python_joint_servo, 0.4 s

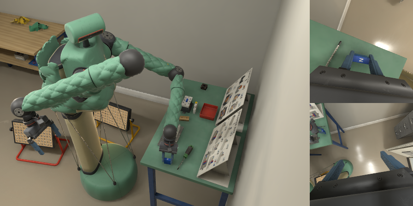R joints 131 16 59 138 -112 -92 31, 104 -660 520, 41 -15 -90, -22 -97 6, 110. L joints 68 3 -94 92 -112 65 -3, 604 -339 36, -2 -35 -94, -100 5 0, 43. Torso joints 797. Base. Camera 748 -1362 1534, -15 71 -69, 98 18 -3
right.servo_j([2.284, 0.277, 1.035, 2.413, -1.950, -1.603, 0.543])
right.gripper.move(0.110)
left.servo_j([1.184, 0.056, -1.646, 1.607, -1.950, 1.131, -0.046])
left.gripper.move(0.043)
torso.move(0.797)
base.move(0.000, 0.000, 0.000)

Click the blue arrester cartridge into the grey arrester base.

right.servo_j([2.284, 0.277, 1.034, 2.414, -1.951, -1.603, 0.542])
left.servo_j([1.226, 0.095, -1.617, 1.681, -1.906, 1.171, -0.053])
left.gripper.move(0.033)
